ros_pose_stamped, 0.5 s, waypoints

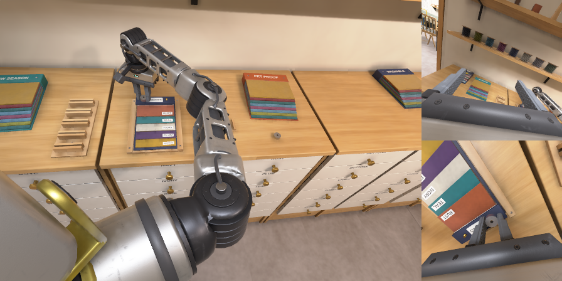R 587 -270 60, 0 0 -100, 71 71 -1, 25. L 342 273 451, 97 -22 -7, -21 -97 14, 110. Base. Camera -37 -111 622, 49 -39 -78, -51 -86 11
right_pose: {position: {x: 0.5872, y: -0.2704, z: 0.0601}, orientation: {x: -0.382, y: -0.924, z: 0.002, w: 0.002}}
right_gripper: {position: 0.0248}
left_pose: {position: {x: 0.3419, y: 0.2732, z: 0.4505}, orientation: {x: 0.731, y: -0.030, z: 0.671, w: 0.121}}
left_gripper: {position: 0.1100}
base: {forward: 0.0000, left: 0.0000, turn_left: 0.000}

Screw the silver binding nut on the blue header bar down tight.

right_pose: {position: {x: 0.5871, y: -0.2708, z: 0.0610}, orientation: {x: -0.819, y: -0.574, z: 0.001, w: 0.002}}
right_gripper: {position: 0.0010}
left_pose: {position: {x: 0.3424, y: 0.2735, z: 0.4510}, orientation: {x: 0.731, y: -0.030, z: 0.671, w: 0.121}}
base: {forward: 0.0001, left: 0.0001, turn_left: 0.000}
